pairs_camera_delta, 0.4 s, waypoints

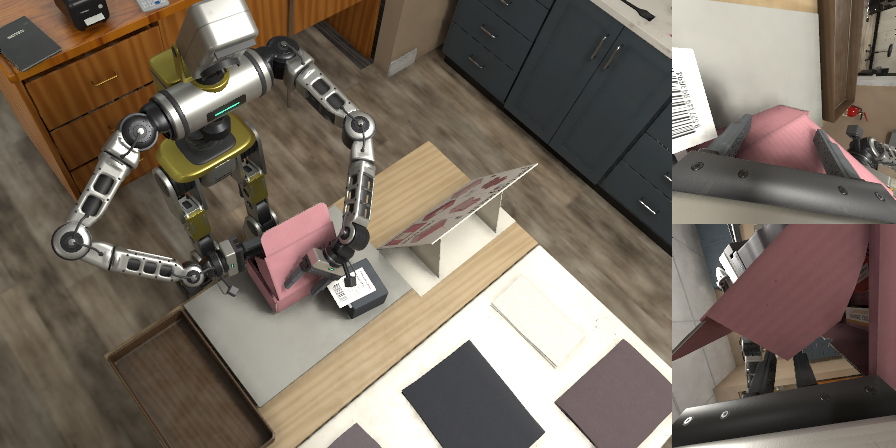R -184 48 1556, 87 -38 30, -7 52 85, 23. L -89 167 1560, -65 65 40, -69 -27 -67, 86. Base. Camera 1546, 9 -50 -86

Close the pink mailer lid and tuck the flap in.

R: position x=+0 y=+7 z=+8 rotation rx=+12.9 ry=-7.9 rz=+6.0 grip=+3 | L: position x=-1 y=-2 z=+2 rotation rx=-1.7 ry=+2.2 rz=+1.2
